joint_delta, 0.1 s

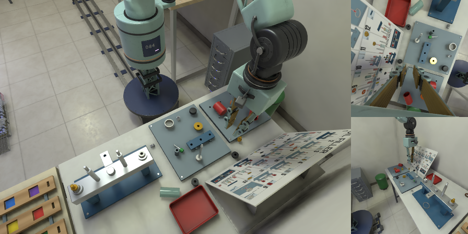R joints 2 44 84 -3 52 81, 912 -44 148, 0 -4 -100, -99 -16 1, 28. Torso joints 153. Base. Camera 1126 -412 764, -48 28 -83, 51 86 0

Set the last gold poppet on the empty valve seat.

R484520503520476499500 B500500500
